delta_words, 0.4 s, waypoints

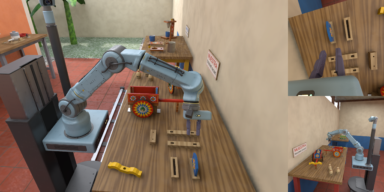R 179 493 567, -4 89 -46, -100 0 9, 26. Base. Camera 637, -1 50 87, 100 1 0

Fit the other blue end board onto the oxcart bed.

R right 14 down 53 near 45 tipaway 0
